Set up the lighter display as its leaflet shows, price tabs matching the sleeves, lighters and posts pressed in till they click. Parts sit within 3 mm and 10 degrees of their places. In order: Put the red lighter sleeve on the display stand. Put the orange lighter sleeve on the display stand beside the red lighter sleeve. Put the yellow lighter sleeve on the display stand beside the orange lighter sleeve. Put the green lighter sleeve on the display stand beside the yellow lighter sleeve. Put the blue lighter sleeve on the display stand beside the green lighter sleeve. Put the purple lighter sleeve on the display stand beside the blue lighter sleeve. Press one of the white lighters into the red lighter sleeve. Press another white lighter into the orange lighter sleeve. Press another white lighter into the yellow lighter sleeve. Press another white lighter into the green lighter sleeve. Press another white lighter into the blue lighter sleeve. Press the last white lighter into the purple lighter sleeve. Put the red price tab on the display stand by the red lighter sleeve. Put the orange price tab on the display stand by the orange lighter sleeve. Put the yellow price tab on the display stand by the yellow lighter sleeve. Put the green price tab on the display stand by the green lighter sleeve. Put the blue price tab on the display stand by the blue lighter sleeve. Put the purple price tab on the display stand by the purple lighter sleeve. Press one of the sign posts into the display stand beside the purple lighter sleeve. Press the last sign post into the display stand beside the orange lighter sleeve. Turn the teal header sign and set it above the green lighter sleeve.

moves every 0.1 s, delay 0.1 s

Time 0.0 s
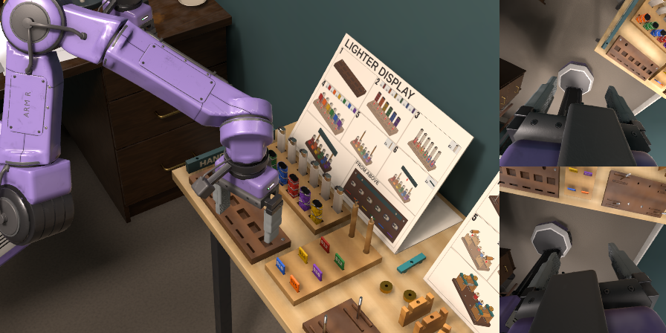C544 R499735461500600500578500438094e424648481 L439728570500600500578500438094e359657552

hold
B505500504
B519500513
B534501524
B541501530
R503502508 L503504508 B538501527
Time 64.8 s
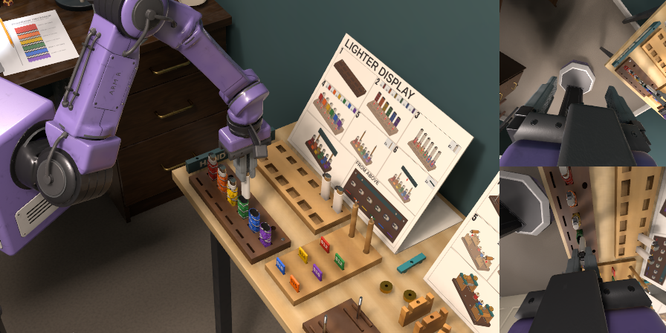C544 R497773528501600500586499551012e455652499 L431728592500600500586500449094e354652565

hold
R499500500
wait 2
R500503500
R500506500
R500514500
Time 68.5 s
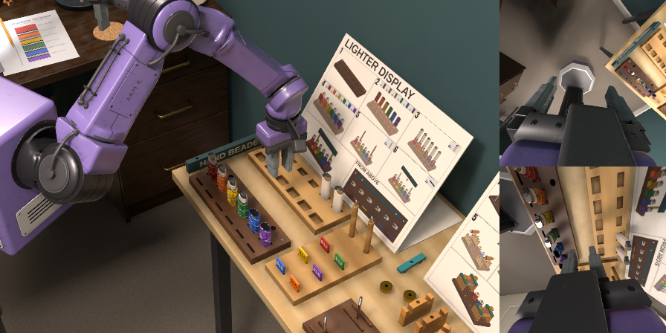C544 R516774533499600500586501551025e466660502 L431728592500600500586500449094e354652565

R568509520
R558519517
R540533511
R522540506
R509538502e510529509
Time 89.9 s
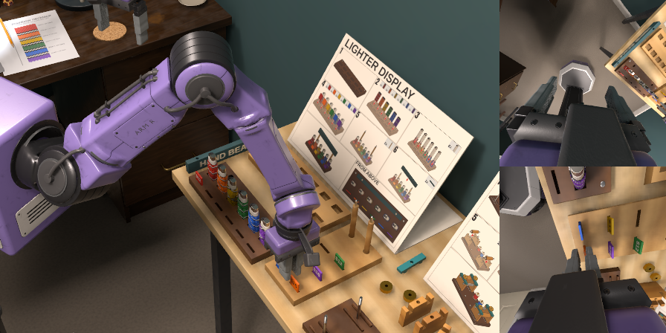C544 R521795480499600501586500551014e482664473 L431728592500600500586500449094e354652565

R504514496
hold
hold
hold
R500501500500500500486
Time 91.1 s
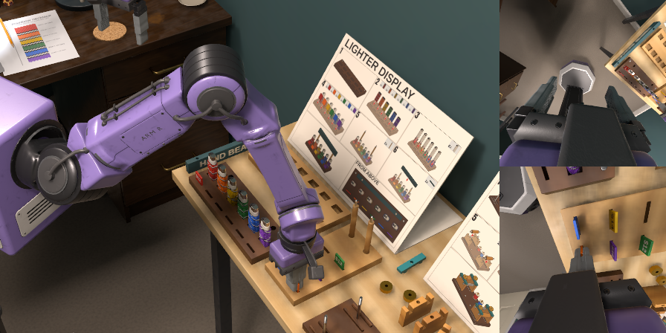C544 R522800478500600500586500551003e487669472 L431728592500600500586500449094e354652565

R498455502
R488452511
R475458524
R462475536
R453491545
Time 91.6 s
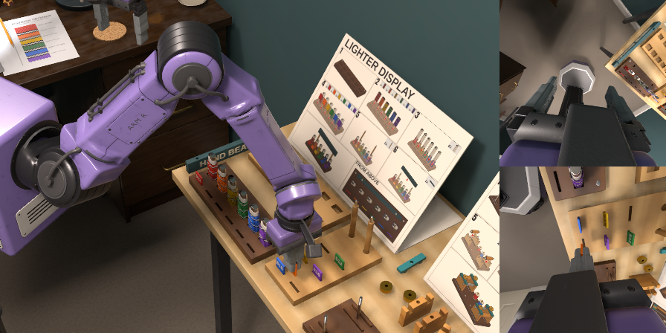C544 R520785481501600500586499551003e477658474 L431728592500600500586500449094e354652565

R450503550
R449508553
R450510555
R452511557
R456512560
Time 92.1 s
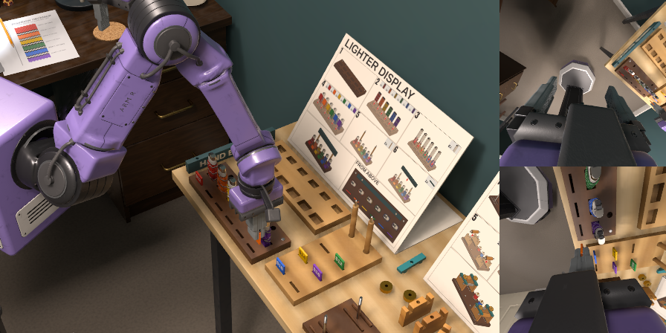C544 R501785500501600500586499551003e467654487 L431728592500600500586500449094e354652565

R459512563
R463511565
R465511567e474513545
R468512565
R470514561
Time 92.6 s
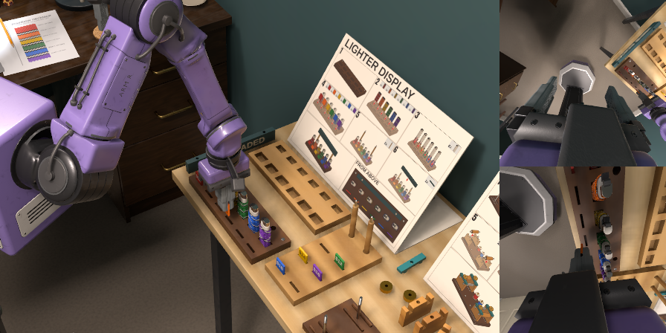C544 R486789524501600499586500551003e459657504 L431728592500600500586500449094e354652565

R476516549
R483517535
R491514521
R496509510
hold
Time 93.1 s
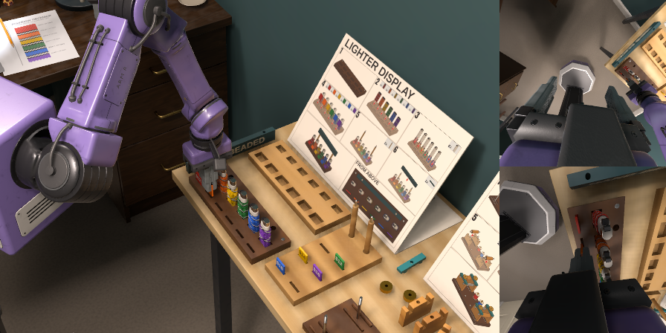C544 R477795542500600500586500551003e452664517 L431728592500600500586500449094e354652565

hold
hold
hold
R500501500
R500502500
R500504500
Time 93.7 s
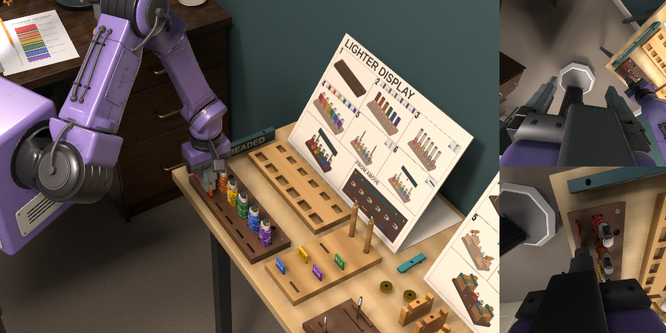C544 R477796543500600500586500551003e453665517 L431728592500600500586500449094e354652565

R500505500
R500506500
R500507500
R500508500
R500508500
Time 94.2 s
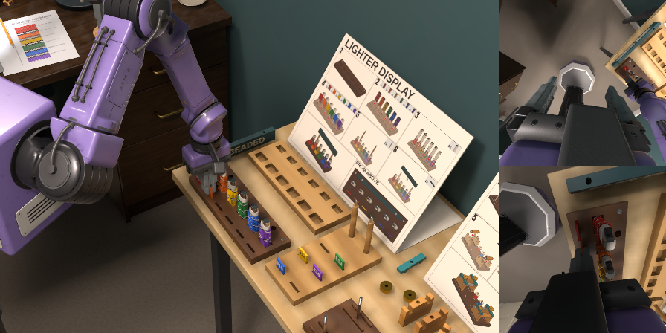C544 R477798543500600500586500551003e453666518 L431728592500600500586500449094e354652565

R500507500
hold
hold
hold
hold
R500500500500500500511
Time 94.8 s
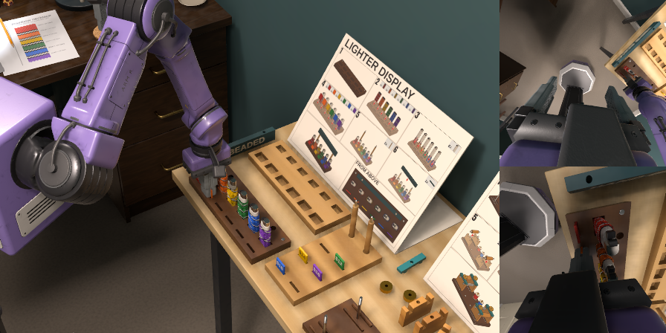C544 R477800543500600500586500551003e455668519 L431728592500600500586500449094e354652565

hold
hold
hold
R500495500
R500484500
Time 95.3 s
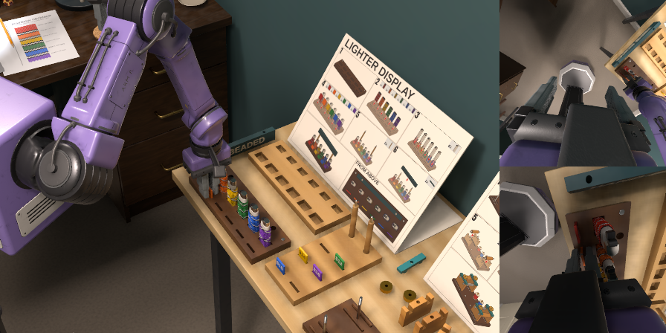C544 R477800543500600500586500551014e455668519 L431728592500600500586500449094e354652565

R501468499
R502450498
R508441492
R518441482e483464462
R531452470
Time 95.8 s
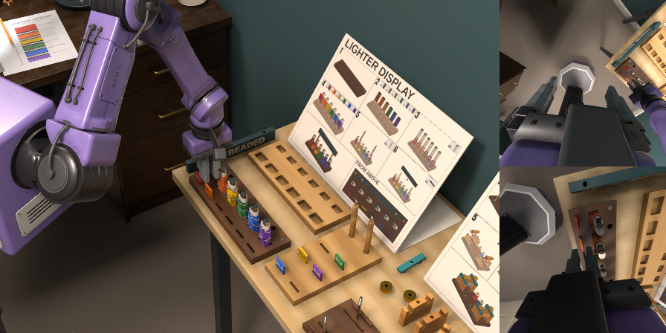C544 R478785542501600501586499551014e450659513 L431728592500600500586500449094e354652565

R542470460
R550486453
R554499449
R556505448
R556508447
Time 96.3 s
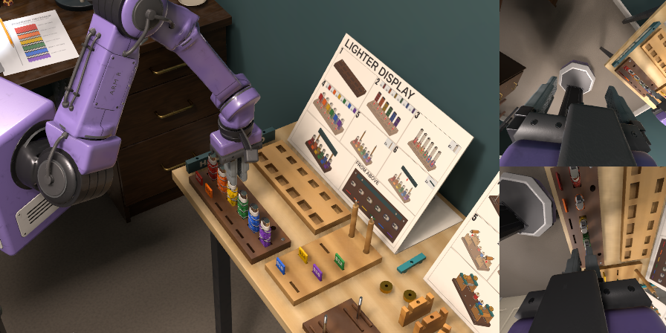C544 R495775526500600501586500551014e454652499 L431728592500600500586500449094e354652565

R556509447e537511477
R556510447
R555516449
R551526452
R543538459
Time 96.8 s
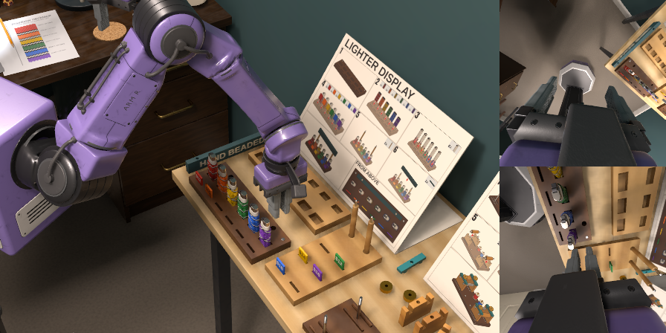C544 R517779506500600501586500551014e469656488 L431728592500600500586500449094e354652565

R532549469
R521551480
R511545490
R505532495
R501519498
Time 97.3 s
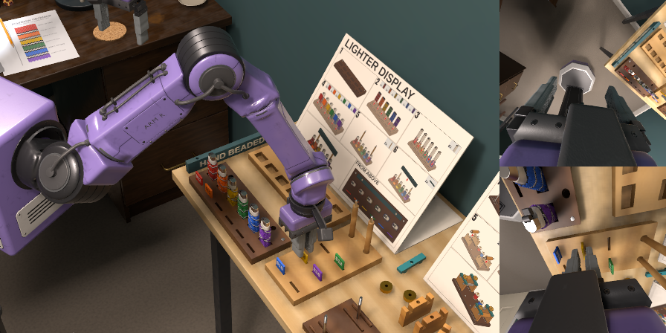C544 R527797496499600500586500551014e485669484 L431728592500600500586500449094e354652565

R500509499
hold
hold
hold
R500500500500500500486
hold
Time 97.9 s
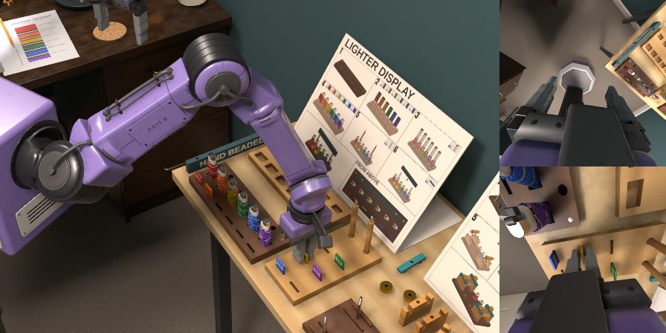C544 R528800496500600500586500551014e487673484 L431728592500600500586500449094e354652565

hold
hold
R500498500
R500491500
R500481500
R499464501
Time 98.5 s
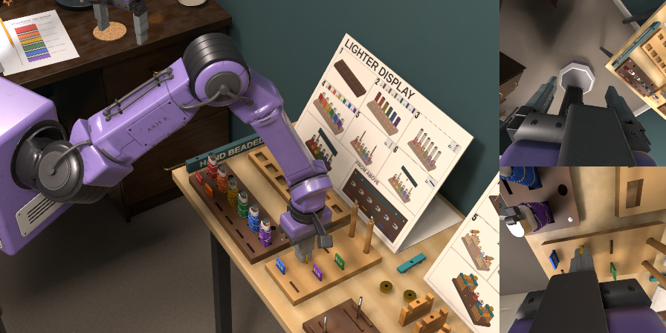C544 R528800496500600500586500551003e487672484 L431728592500600500586500449094e354652565

R497449503
R488440510e463460500
R477439517
R463452529
R452469538
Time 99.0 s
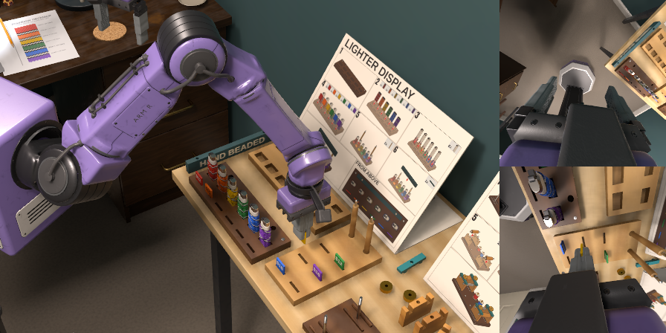C544 R525782498501600500586499551003e476660483 L431728592500600500586500449094e354652565

R444486545
R440496548
R438502550
R438506549e466496532
R440516548
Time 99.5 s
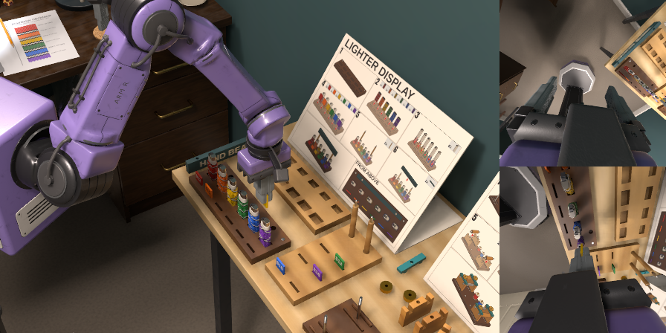C544 R505774515501600500586499551003e460651492 L431728592500600500586500449094e354652565

R444528544
R455542535
R468551525
R481549514
R490541507
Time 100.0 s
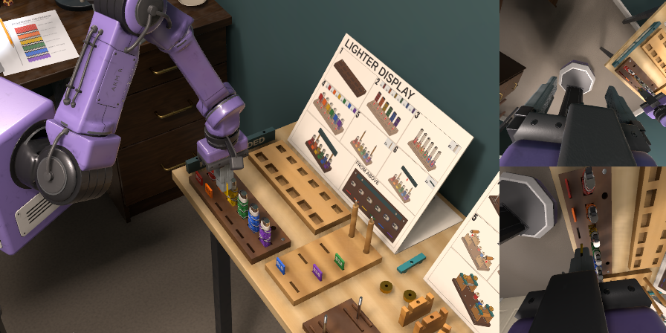C544 R486783530501600499586500551003e454656506 L431728592500600500586500449094e354652565

R495527503
hold
R499505500
hold
hold
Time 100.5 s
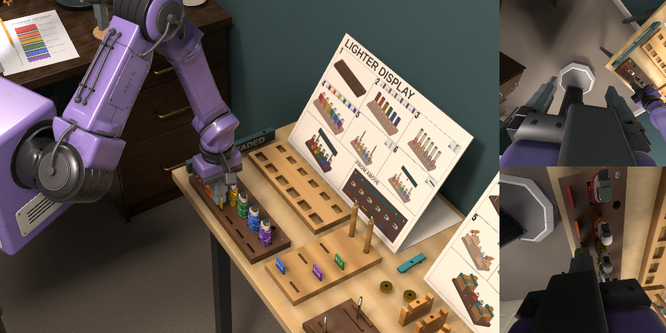C544 R483796533500600500586500551003e459663512 L431728592500600500586500449094e354652565

hold
R500501500
R500503500
R500505500
R500506500
R500507500
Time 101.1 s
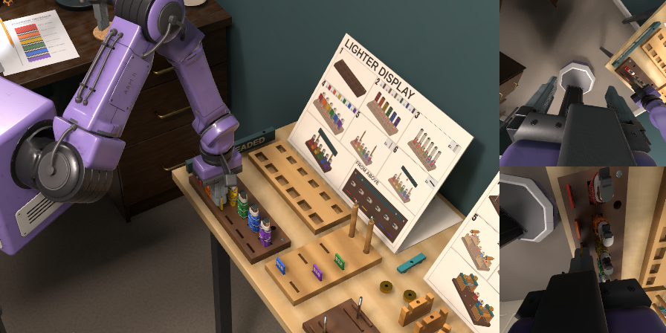C544 R483797533500600500586500551003e459663512 L431728592500600500586500449094e354652565

R500507500
R500508500
R500508500
R500506500
R500504500
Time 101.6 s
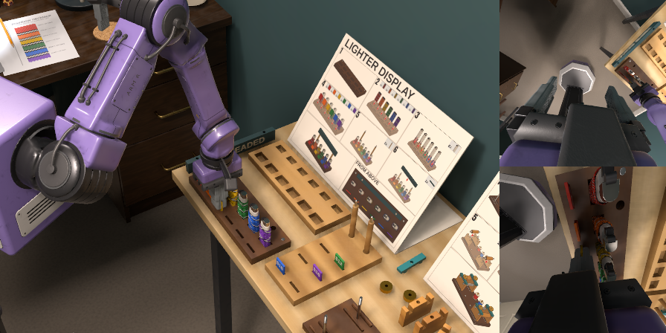C544 R483799533500600500586500551003e461666513 L431728592500600500586500449094e354652565

hold
hold
hold
R500500500500500500511
hold
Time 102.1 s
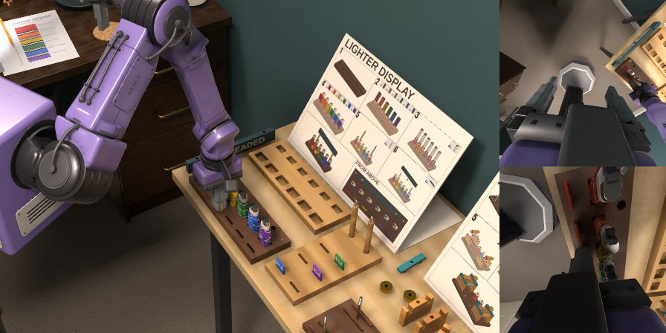C544 R483800533500600500586500551003e462666514 L431728592500600500586500449094e354652565

hold
R500492500
R499481500
R501463499
R503446497
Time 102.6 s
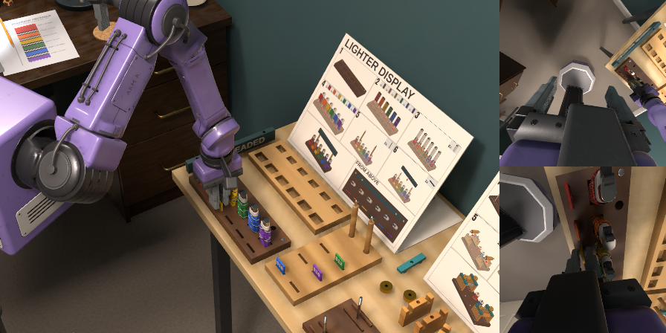C544 R483797533500600500586500551014e461665513 L431728592500600500586500449094e354652565

R513439491e473463468
R527442482
R542458472
R554478465
R562495460
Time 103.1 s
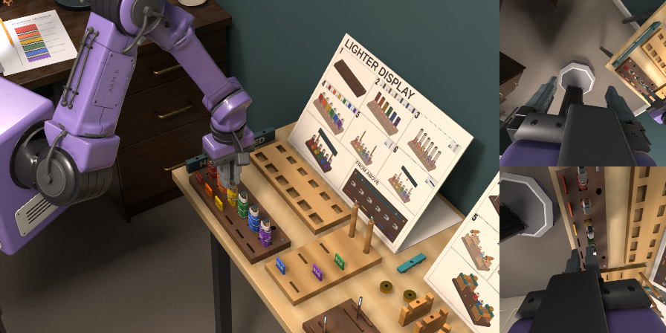C544 R491777527501600501586499551014e453652501 L431728592500600500586500449094e354652565

R565506458
R566510457
R565511456
R566512456e540523480
R566512456
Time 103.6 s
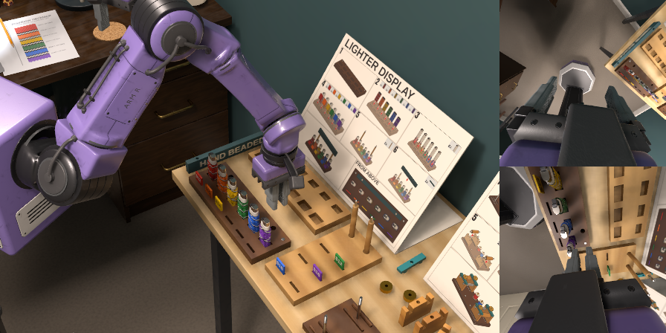C544 R514778513500600501586500551014e469656491 L431728592500600500586500449094e354652565

R565517457
R563523459
R554533464
R543543471
R529546480
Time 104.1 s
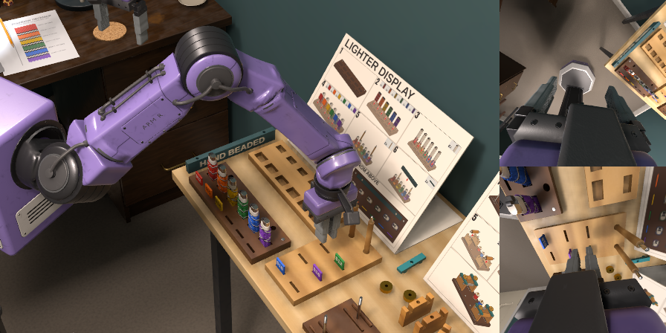C544 R540787496499600500586501551014e484668482 L431728592500600500586500449094e354652565

R517542488
R509530494
hold
hold
R500502500
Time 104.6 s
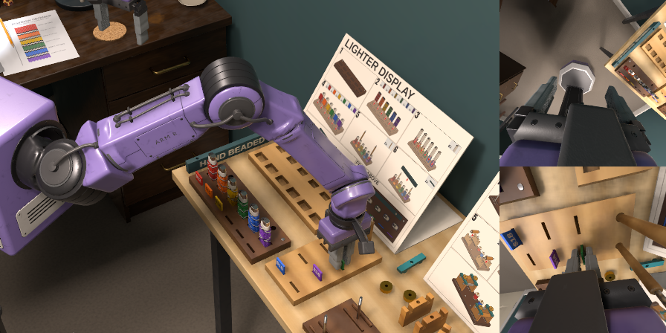C544 R546800492500600500586500551014e493681480 L431728592500600500586500449094e354652565

hold
hold
R500500500500500500486
hold
hold
R500494500
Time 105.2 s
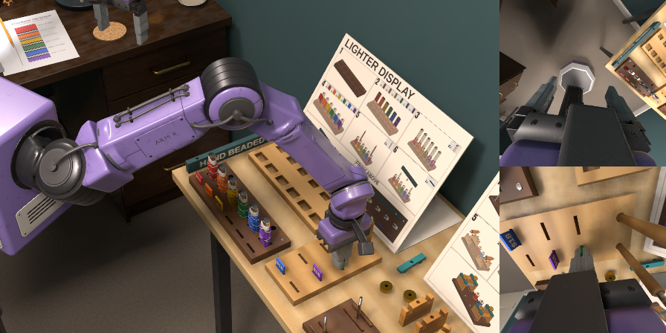C544 R546800492500600500586500551003e493681480 L431728592500600500586500449094e354652565

R500486500
R498471501
R496457502
R487447507e474460503
R475444513
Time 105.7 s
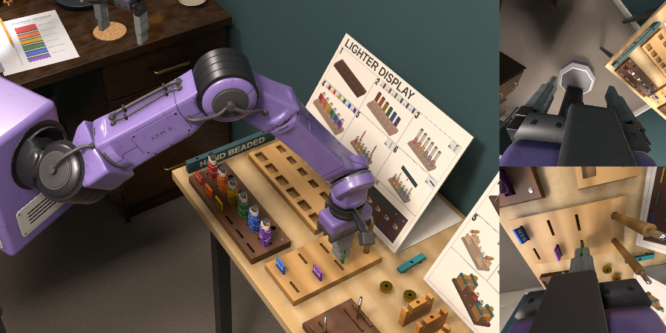C544 R546791492500600500586499551003e490676480 L431728592500600500586500449094e354652565

R460451520
R448464527
R440477532
R435487534
R433492535
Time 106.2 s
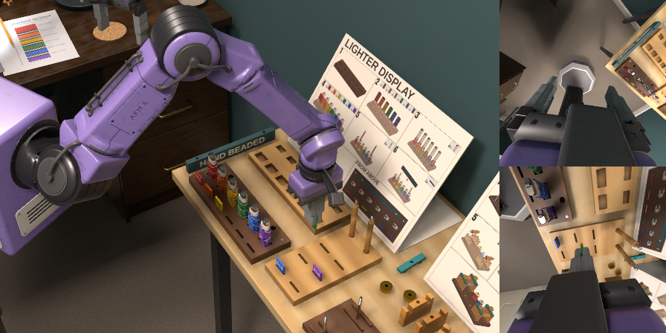C544 R529775501501600500586499551003e476660483 L431728592500600500586500449094e354652565

R432495535
R432497535
R432500535e460486523
R436512533e469495526
R442527530e483505531
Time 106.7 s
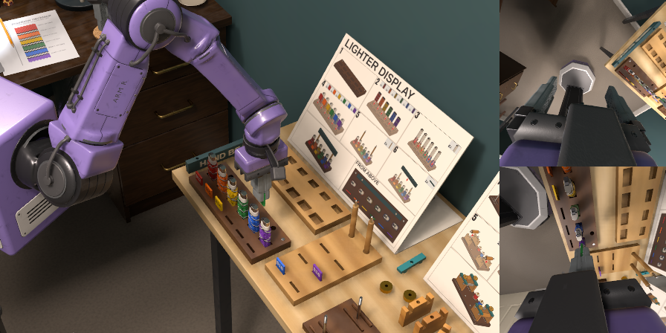C544 R503774515501600500586499551003e461651491 L431728592500600500586500449094e354652565

R456543523e502517532
R471553515e518526532
R484552508e525530526
R493544503
R497530501
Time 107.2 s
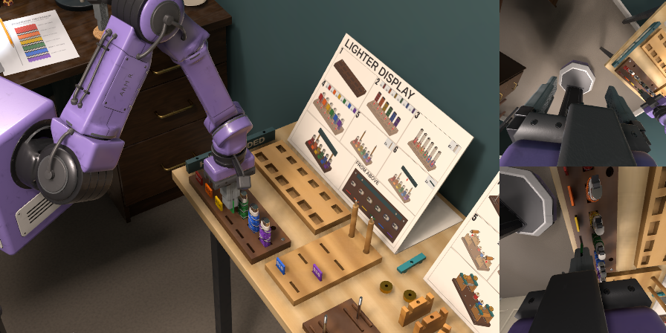C544 R489790523500600500586500551003e460657503 L431728592500600500586500449094e354652565

hold
hold
R499502500
hold
hold
hold
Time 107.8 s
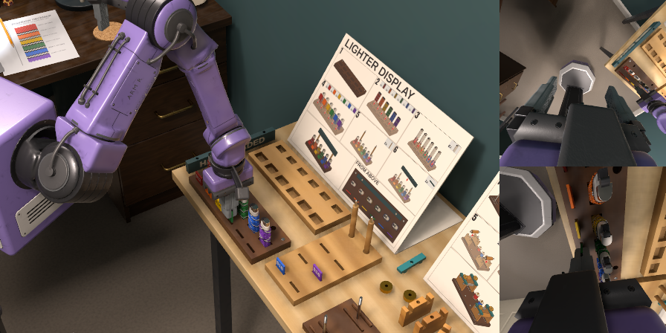C544 R489796523500600500586500551003e465662506 L431728592500600500586500449094e354652565

hold
R499501499
R499503499
R500506499
R500507500
R500508500
R500508500
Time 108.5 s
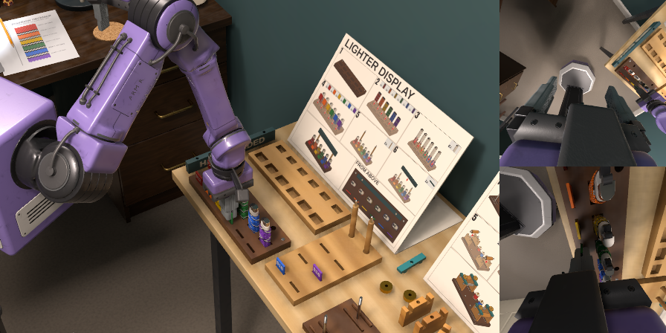C544 R489797523500600500586500551003e466663507 L431728592500600500586500449094e354652565

R500508500
R500507500
hold
R500502500
hold
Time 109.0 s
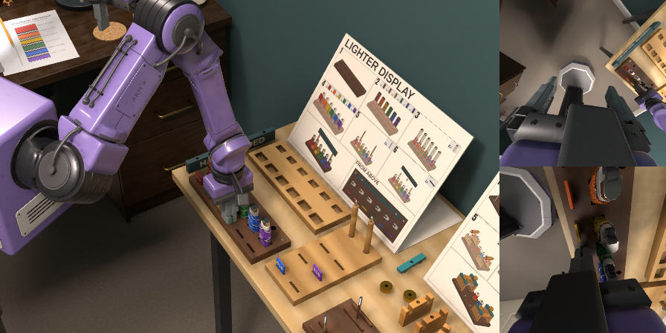C544 R489800523500600500586500551003e467665508 L431728592500600500586500449094e354652565

hold
R500500500500501500511
hold
hold
hold
R500496500
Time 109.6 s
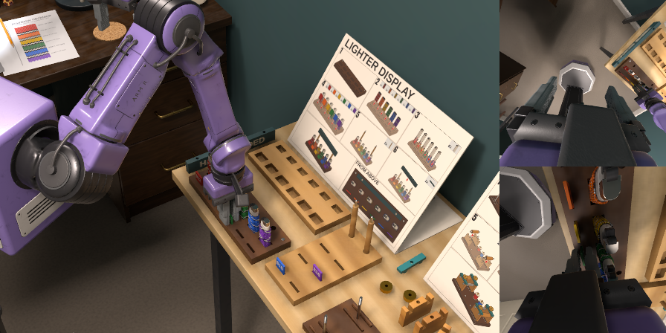C544 R489800523500600500586500551014e467666508 L431728592500600500586500449094e354652565

R500486499
R502474494
R506462482
R512459467
R519468452
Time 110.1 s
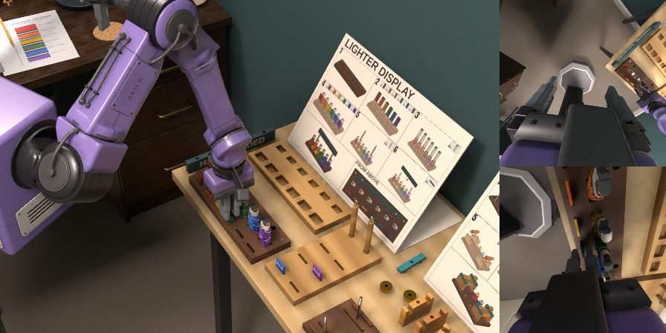C544 R490794521500600500586500551014e464661504 L431728592500600500586500449094e354652565

R527480442
R536490440
R544497444
R551505451e529511471
R550516459
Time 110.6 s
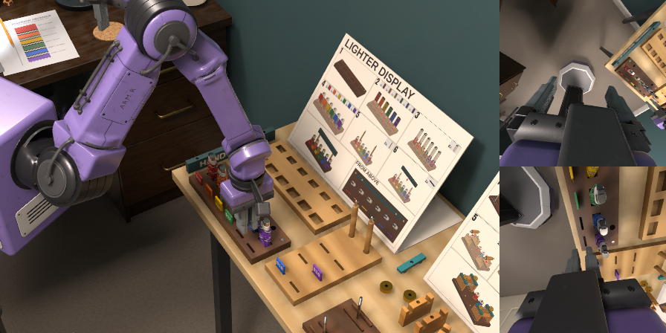C544 R500785501500600501586500551014e468654487 L431728592500600500586500449094e354652565

R541531469
R528540480
R516539489
R508531495
R503518498
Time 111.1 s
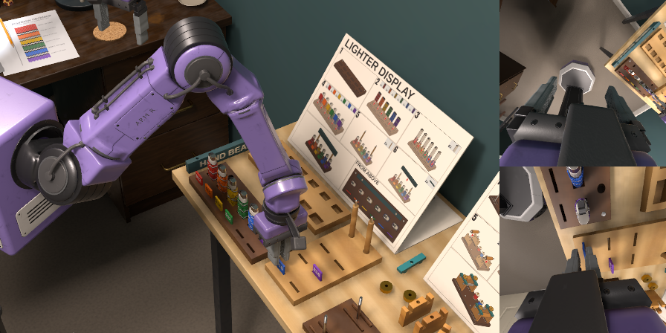C544 R515796490499600500586501551014e481664481 L431728592500600500586500449094e354652565

hold
R500503499500500499500
hold
hold
R500500500
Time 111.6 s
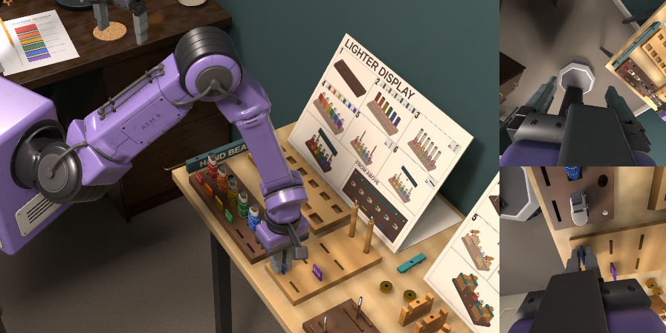C544 R516800489500600500586500551014e484668481 L431728592500600500586500449094e354652565

R500499500500500500486
hold
hold
R500500500
R500497500
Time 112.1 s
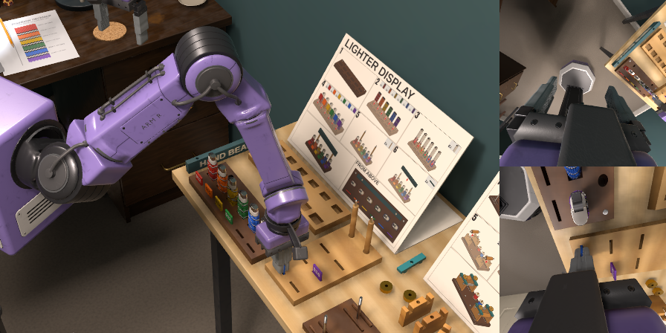C544 R516800489500600500586500551003e484668481 L431728592500600500586500449094e354652565

R500489500
R499477500
R498460501
R489453505
R472461512
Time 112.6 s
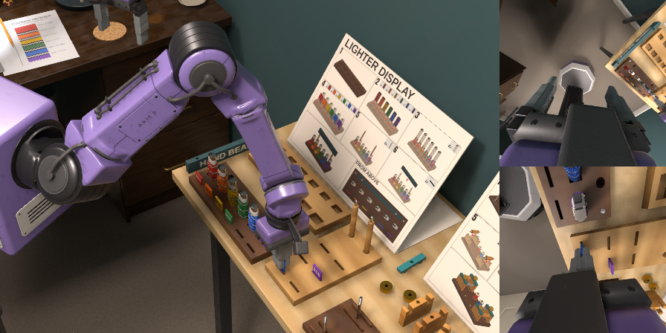C544 R516794489500600500586499551003e481663480 L431728592500600500586500449094e354652565

R456478523
R450499535
R453514545
R463523551
R474525549
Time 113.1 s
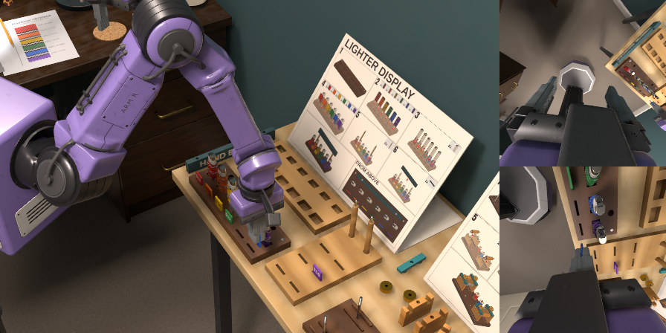C544 R502786499501600500586499551003e469655487 L431728592500600500586500449094e354652565

R484524538
R490520525
R495514513
hold
hold
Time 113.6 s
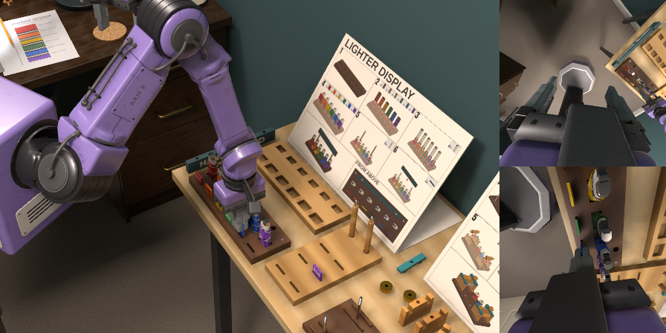C544 R495795513500600500586500551003e470661499 L431728592500600500586500449094e354652565

hold
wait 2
R501501500
R501502500500499500500
R501504500
R500506500
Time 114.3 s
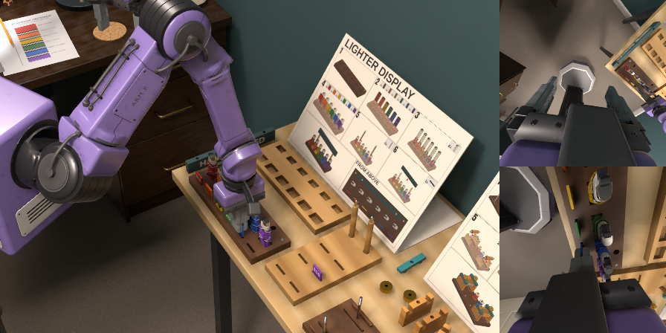C544 R495796513500600500586500551003e471662499 L431728592500600500586500449094e354652565

R500507500
R500508500
R500508500
R500508500
hold
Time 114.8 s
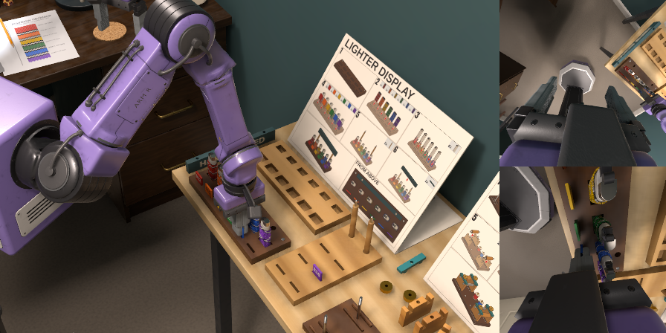C544 R495799513500600500586500551003e472664500 L431728592500600500586500449094e354652565

hold
hold
hold
R500500500500500500511
hold
